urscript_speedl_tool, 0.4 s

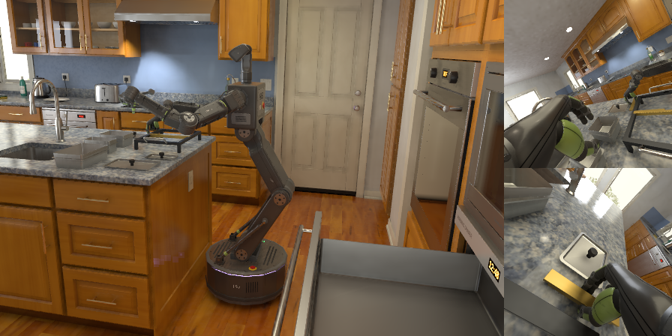R -642 557 2762, 0 100 0, -98 0 21, 24, tips 15 26 125, 24 62 126, 6 66 125, -10 40 66, -21 39 60. L -621 307 2223, -13 79 60, 43 59 -69, 35, tips 15 -22 125, 24 -72 126, 6 -72 125, -10 -40 66, -21 -39 59. Base. Camera 1487, 1 27 96, 100 -2 0

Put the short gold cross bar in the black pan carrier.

speedl(in_tool([0.000, 0.000, 0.000, 0.00, 0.00, 0.00]), a=5) # right
rq_move(239) # right
set_thumb([0.002, 0.014, -0.005]) # right
set_index([-0.001, -0.003, -0.004]) # right
set_middle([0.000, -0.013, -0.003]) # right
set_ring([0.000, 0.000, -0.008]) # right
set_little([0.001, 0.000, -0.007]) # right
speedl(in_tool([0.000, 0.000, 0.000, 0.00, 0.00, 0.00]), a=5) # left
rq_move(160) # left
set_thumb([0.000, 0.000, 0.000]) # left
set_index([0.000, 0.000, 0.000]) # left
set_middle([0.000, 0.000, 0.000]) # left
set_ring([0.000, 0.000, 0.000]) # left
set_little([0.000, 0.000, 0.000]) # left
set_base([0.000, 0.000, 0.000])
